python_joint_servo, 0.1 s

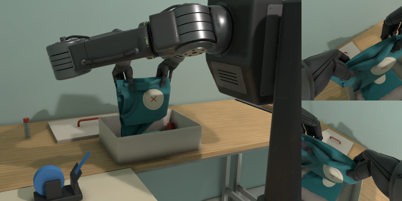R joints 84 18 -91 95 54 -70 90, 544 58 243, -9 26 -96, 100 0 -10, 4, tips 14 31 104, 18 48 105, 3 47 105, -11 44 102, -23 44 92. L joints 66 55 -68 109 60 -66 59, 545 182 242, -9 -26 -96, -100 0 10, 5, tips 13 -30 105, 18 -48 105, 3 -47 104, -11 -43 103, -23 -43 92. Torso joints 786. Base. Camera -554 582 492, 89 -39 -25, -40 -92 0
right.servo_j([1.468, 0.318, -1.589, 1.667, 0.945, -1.215, 1.563])
right.gripper.move(0.004)
right.move_thumb(0.014, 0.031, 0.104)
right.move_index(0.018, 0.048, 0.105)
right.move_middle(0.003, 0.047, 0.105)
right.move_ring(-0.011, 0.044, 0.102)
right.move_little(-0.023, 0.044, 0.092)
left.servo_j([1.147, 0.957, -1.184, 1.903, 1.045, -1.160, 1.033])
left.gripper.move(0.005)
left.move_thumb(0.013, -0.030, 0.105)
left.move_index(0.018, -0.048, 0.105)
left.move_middle(0.003, -0.047, 0.104)
left.move_ring(-0.011, -0.043, 0.103)
left.move_little(-0.023, -0.043, 0.092)
torso.move(0.786)
base.move(0.000, 0.000, 0.000)

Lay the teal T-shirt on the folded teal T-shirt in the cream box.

right.servo_j([1.434, 0.330, -1.608, 1.722, 0.893, -1.220, 1.617])
right.gripper.move(0.000)
right.move_thumb(0.014, 0.044, 0.099)
right.move_index(0.017, 0.040, 0.102)
right.move_middle(0.003, 0.045, 0.104)
right.move_ring(-0.010, 0.043, 0.102)
left.servo_j([1.104, 0.987, -1.196, 1.954, 1.008, -1.139, 1.068])
left.gripper.move(0.000)
left.move_thumb(0.014, -0.046, 0.099)
left.move_index(0.017, -0.039, 0.103)
left.move_middle(0.003, -0.044, 0.103)
left.move_ring(-0.010, -0.042, 0.102)
